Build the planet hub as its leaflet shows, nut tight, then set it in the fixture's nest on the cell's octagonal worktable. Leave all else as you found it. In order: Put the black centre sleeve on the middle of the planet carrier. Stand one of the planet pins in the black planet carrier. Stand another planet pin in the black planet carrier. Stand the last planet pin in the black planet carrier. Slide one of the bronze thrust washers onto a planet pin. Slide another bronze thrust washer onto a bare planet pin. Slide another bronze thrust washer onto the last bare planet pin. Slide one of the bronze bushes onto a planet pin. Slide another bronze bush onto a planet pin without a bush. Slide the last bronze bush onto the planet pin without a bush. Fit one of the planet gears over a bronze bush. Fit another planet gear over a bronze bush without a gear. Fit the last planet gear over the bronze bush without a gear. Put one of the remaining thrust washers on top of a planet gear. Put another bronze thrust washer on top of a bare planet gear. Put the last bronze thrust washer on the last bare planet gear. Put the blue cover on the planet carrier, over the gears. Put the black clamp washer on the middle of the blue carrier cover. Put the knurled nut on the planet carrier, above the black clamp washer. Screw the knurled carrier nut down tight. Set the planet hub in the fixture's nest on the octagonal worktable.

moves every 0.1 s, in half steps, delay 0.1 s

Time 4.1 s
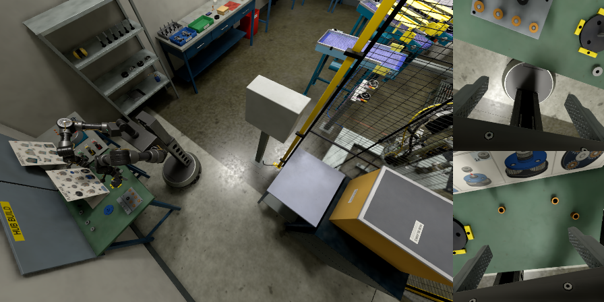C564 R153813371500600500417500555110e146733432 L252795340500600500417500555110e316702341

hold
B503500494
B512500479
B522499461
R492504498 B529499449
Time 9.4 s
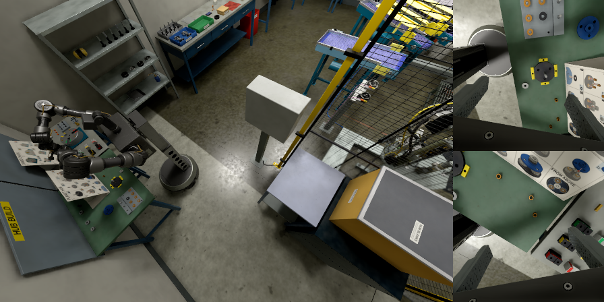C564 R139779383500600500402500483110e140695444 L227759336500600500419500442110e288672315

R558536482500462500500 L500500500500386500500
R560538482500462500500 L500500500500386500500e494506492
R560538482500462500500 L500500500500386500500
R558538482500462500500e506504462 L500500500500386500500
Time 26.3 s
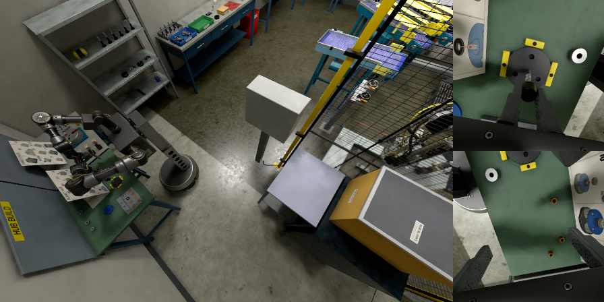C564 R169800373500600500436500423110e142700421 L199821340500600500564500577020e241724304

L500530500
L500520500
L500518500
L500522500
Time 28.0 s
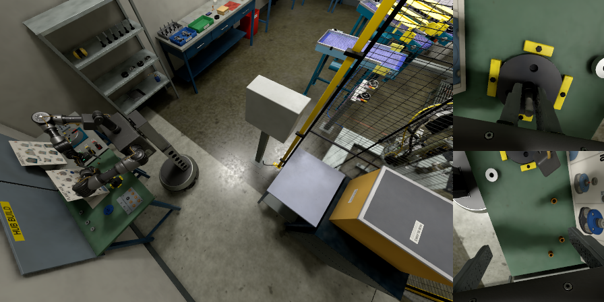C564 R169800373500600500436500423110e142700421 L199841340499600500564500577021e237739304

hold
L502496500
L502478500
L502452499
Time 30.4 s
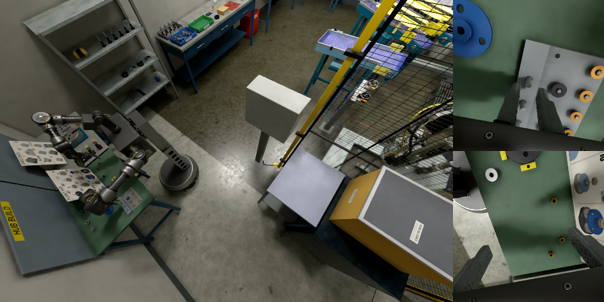C564 R169800373500600500436500423110e142700421 L230831291500600500564500577024e280730275

L500524500
L502536500
L500536500
L500530500
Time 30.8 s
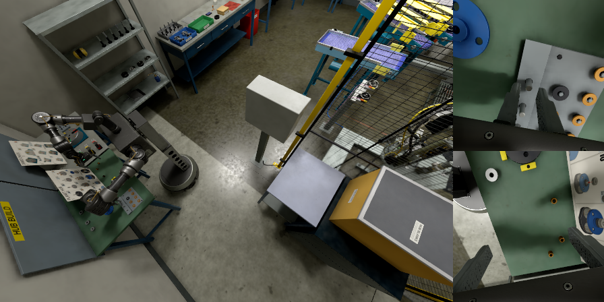C564 R169800373500600500436500423110e142700421 L230835291500600500564500577024e279733275

L500518500
L501510502
Le495496503
hold
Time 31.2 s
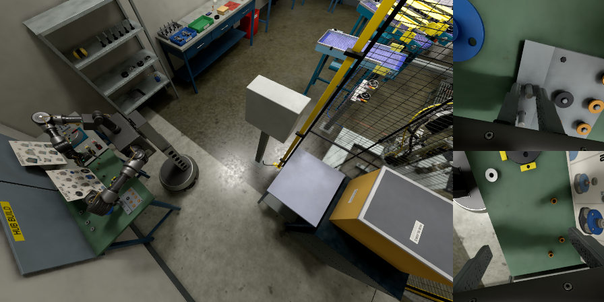C564 R169800373500600500436500423110e142700421 L230839291500600500564500577024e278736274

L500498500500500500476
hold
hold
hold
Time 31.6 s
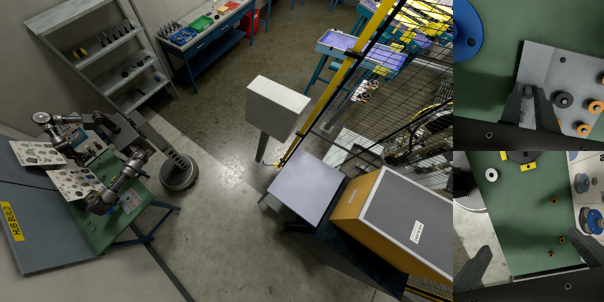C564 R169800373500600500436500423110e142700421 L230840291500600500564500577011e278736275

hold
hold
R486516513 L500476500
R469536525 L497452503
R450560543 L476432521
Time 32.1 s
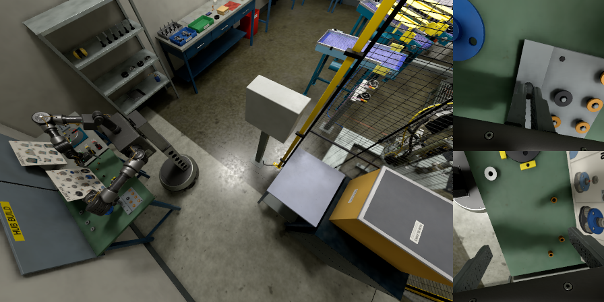C564 R168801374500600500436500423110e142701421 L230837291500600500564500577008e278735275

R437574552 L451432545
R435576553e448572551 L429450568
R440568549e454572550 L419472581
R458548535e467558541 L419486589
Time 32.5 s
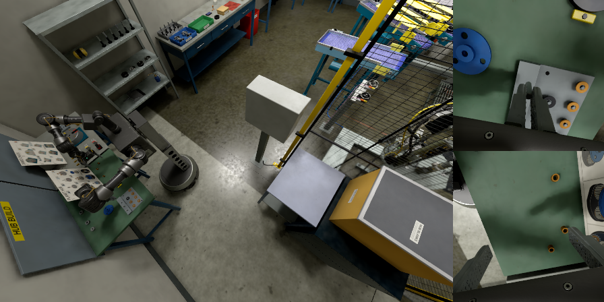C564 R157815384500600500436501423110e133712429 L220826300500600500564500577008e272727279

R476530521e478540528 L425490592
R491512510 L431490598
L437488601e419494566
L440488604e424494571
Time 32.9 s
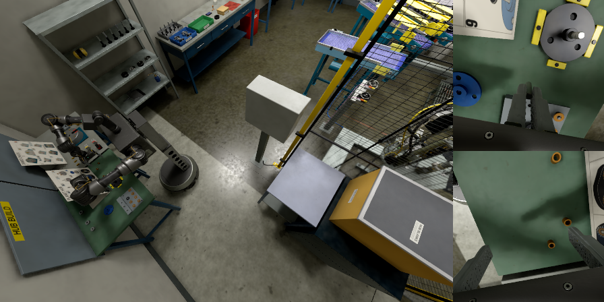C564 R152820387500600500436500423110e128721435 L206824319500600500564500577008e255727290

R500500500 L444490605
L454492598
L466492584
L476494560
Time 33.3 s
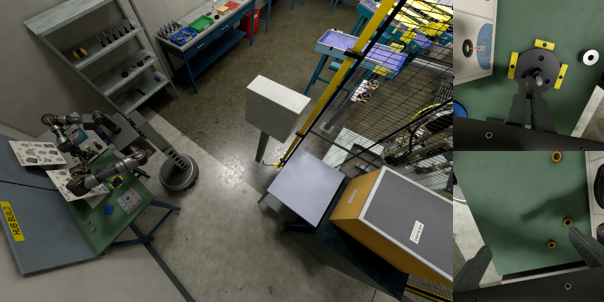C564 R152820388500600500436500423110e128721435 L195822338500600500564500577008e241726303

L486496538
L493498519
hold
hold
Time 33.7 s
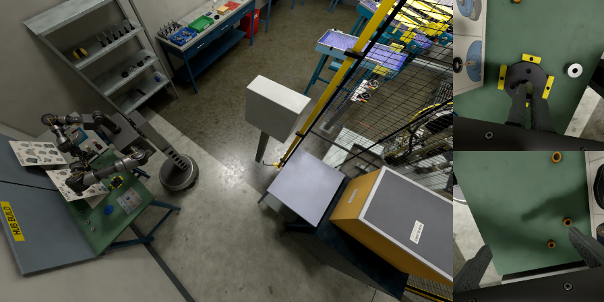C564 R152820388500600500436500423110e128721435 L193821345500600500564500577008e236726309

hold
L500520498
L500544500
L500566500
L500570500e487544503
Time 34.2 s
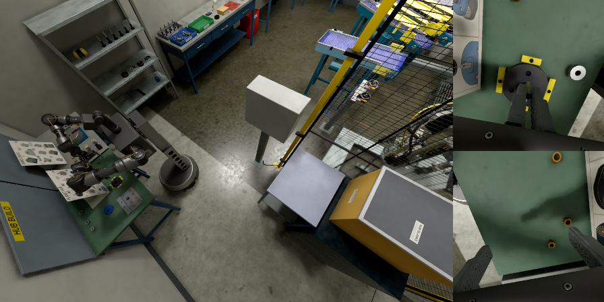C564 R152820388500600500436500423110e128721435 L193827345500600500564500577008e235729309

L500558500
L500540500
L500524500
L500516500
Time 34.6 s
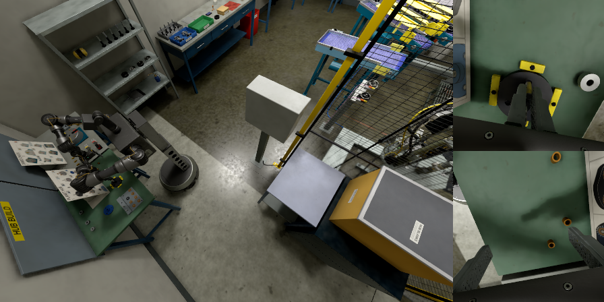C564 R152820388500600500436500423110e128721435 L193837345500600500564500577008e233737310

L500514500
L500514500
hold
hold
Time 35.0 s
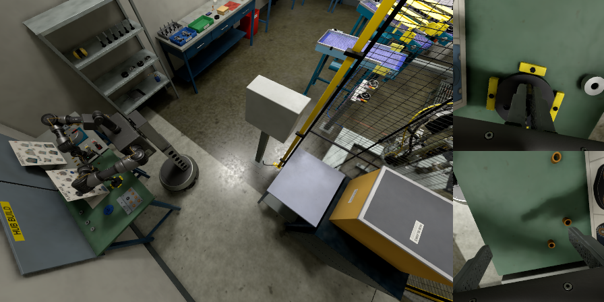C564 R152820388500600500436500423110e128721435 L193840345500600500564500577008e232739310

hold
L500502500500500500510
hold
hold
hold
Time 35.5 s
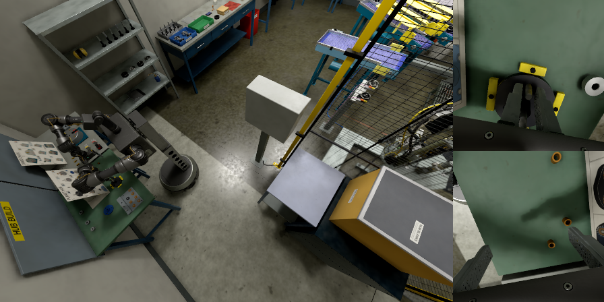C564 R152820387500600500436500423110e128721435 L193840345500600500564500577018e232740310

L502488500
L502468500
L503442495
L510422486500502500500
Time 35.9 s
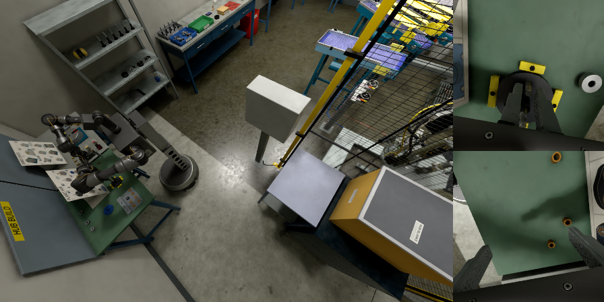C564 R152820387500600500436500423110e128721435 L193836345500600500564500577018e233738310

L528428464500508500506
L547458438500516500500e555454446
L563486415500522500500
L569498408500524500500
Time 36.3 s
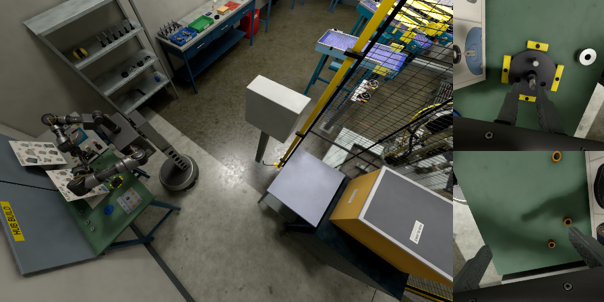C564 R152820388500600500436500423110e128721435 L199825337500600500569500572024e240728304

L571502407500524500500
L568504410500522500500
L568504410500522498500e578488444
L567504410500522498500
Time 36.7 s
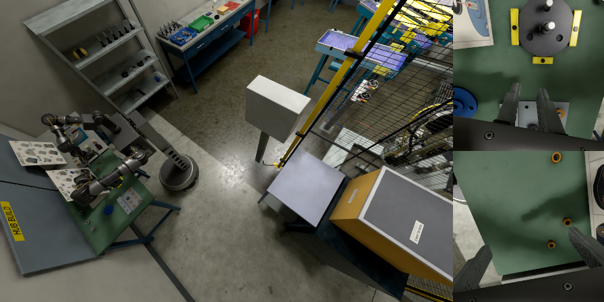C564 R152820387500600500436500423110e128721435 L212826319499600500580500561024e255726290

L569502408498522500500
L569504408500522500500
L569504408500522500500
L568506410500522500500
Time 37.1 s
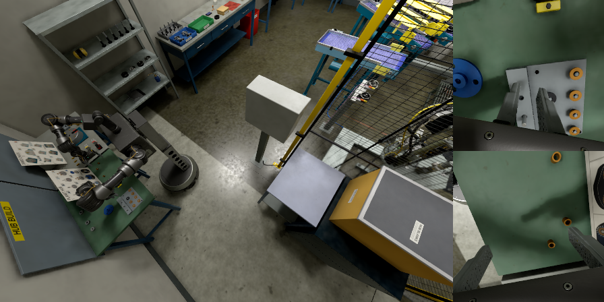C564 R152820388500600500436500423110e128721435 L226826301500600500588500548024e271725280

L563508417498522500500
L553514429498518500500
L540518448500512500500e551526480
L524520469500506500500
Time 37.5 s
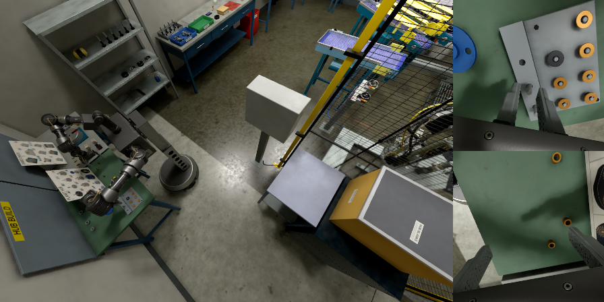C564 R152820387500600500436500423110e128721435 L237828286500600500593500536024e287726274

L510516486
hold
L500502500
hold
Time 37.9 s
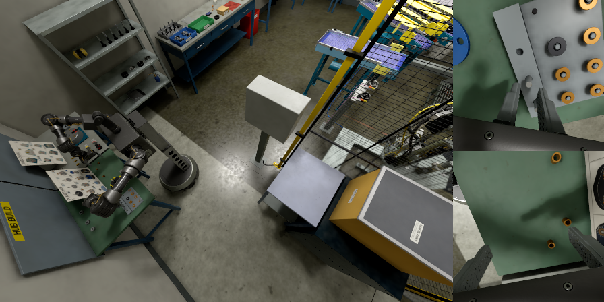C564 R152820387500600500436500423110e128721435 L239831283500600500594500534024e291730272

hold
L500512500
L500526500
L500536500
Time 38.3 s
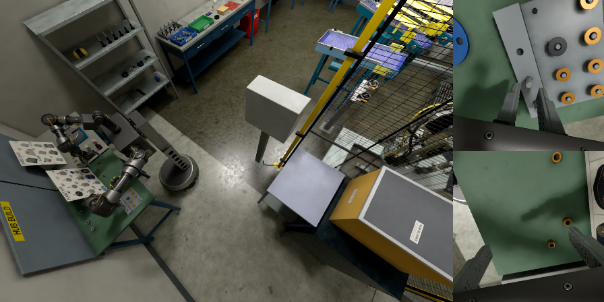C564 R152820387500600500436500423110e128721435 L239832283500600500594500534024e291730272

L500536500
L500530500
L502520500
L502510500
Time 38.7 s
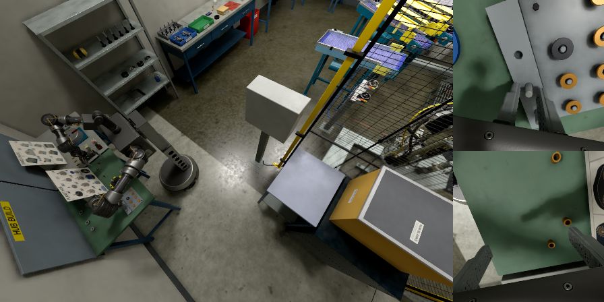C564 R152820387500600500436500423110e128721435 L239839283500600500594500534024e289735271

hold
hold
L500500500500500500476
hold
hold
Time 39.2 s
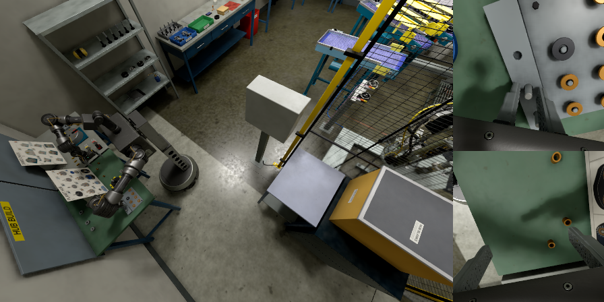C564 R152820387500600500436500423110e128721435 L239840283500600500594500534024e289736271

hold
hold
hold
L500476500
L497452503
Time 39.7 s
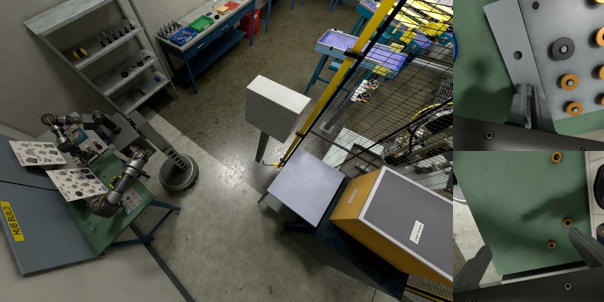C564 R152820387500600500436500423110e128721435 L239840283500600500594500534008e289736271

L479434524
L460434550
L440448571e432458530
L427470584
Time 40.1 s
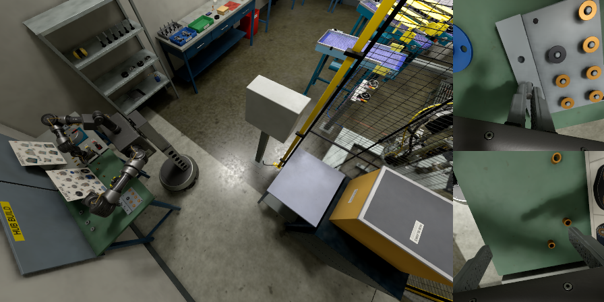C564 R152820387500600500436500423110e128721435 L236829287499600500594501534008e287730273

L423486590
L423490592
L425490592
L423488592
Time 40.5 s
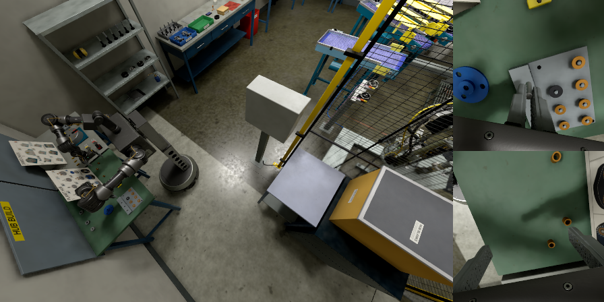C564 R152820388500600500436500423110e128721435 L222825304500600500594500534008e270726280

L423488592e409492563
L423488590
L432490580
L443492568
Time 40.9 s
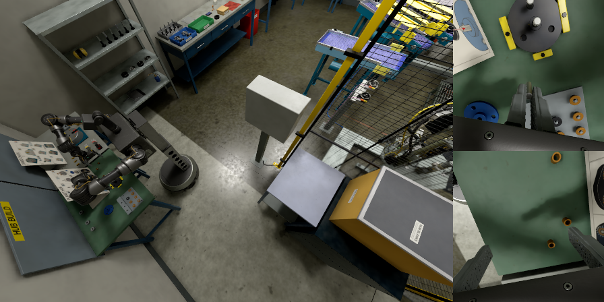C564 R152820387500600500436500423110e128721435 L207823321500600500594500534008e253725292

L461494548
L476496531
L488498515
hold
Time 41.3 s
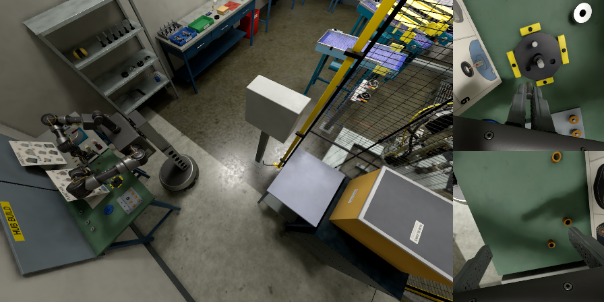C564 R152820388500600500436500423110e128721435 L198821332500600500594500534008e244726300

hold
hold
L500522498
L500544498
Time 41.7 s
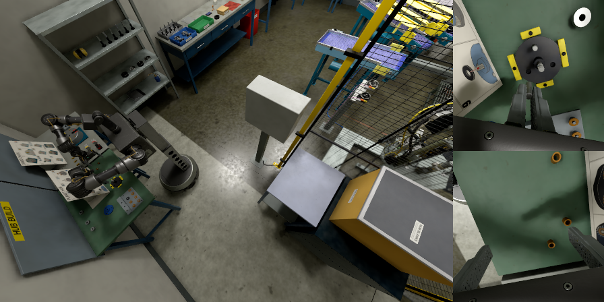C564 R152820387500600500436500423110e128721435 L197821333500600500594500534008e243726301

L500566498
L500568500e484546504
L500560500500500500500
L500542500
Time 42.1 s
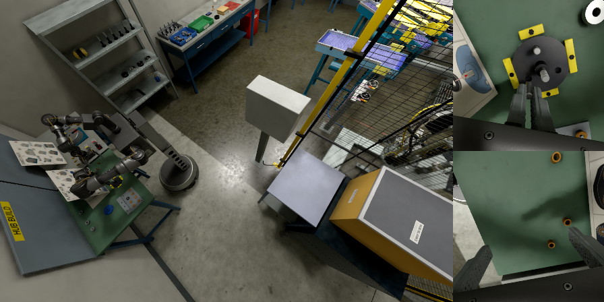C564 R152820387500600500436500423110e128721435 L197834333500600500594500534008e241733300

L500524500
L502516500
R500500500 L500512500
L500514500
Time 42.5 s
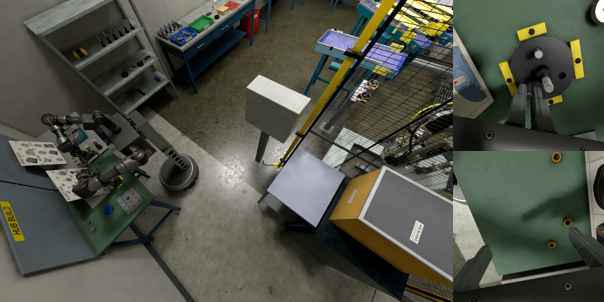C564 R152820388500600500436500423110e128721435 L197838332500600500594500534008e240738301

hold
hold
hold
L500502500500500500510
hold
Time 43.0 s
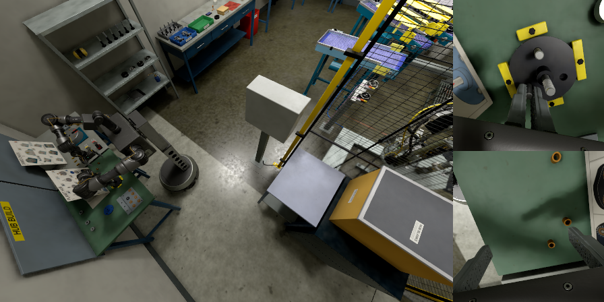C564 R152820388500600500436500423110e128721435 L197840332500600500594500534008e239739301

hold
L500500500
L500486500
L502464500
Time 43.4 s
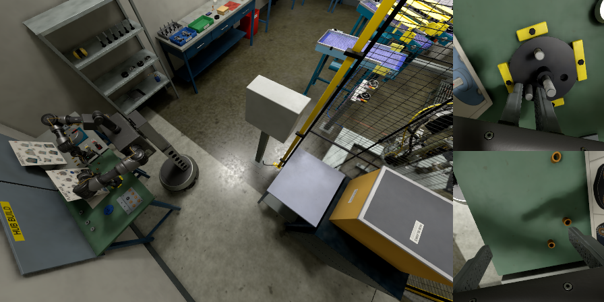C564 R152820388500600500436500423110e128721435 L197840332500600500594500534018e239739301

L503440497
L508424492
L520432478500492500500
L534458463500480500500e541464469
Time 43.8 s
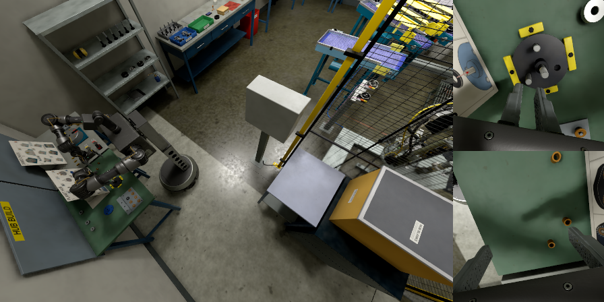C564 R152820388500600500436500423110e128721435 L198829331500600500594500535018e242733300

L549484446500468500506
L561498431500462498500
L567502424500460498500
L572502419500458500500
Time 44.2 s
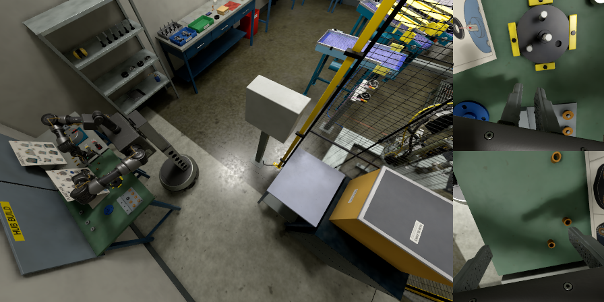C564 R152820388500600500436500423110e128721435 L208825321500600500585500553024e251728292

L574502422500458500500e585502443
L572502421500458500500e588500448
L572504421500458500500e588502454
L572504421500458500500e589506459
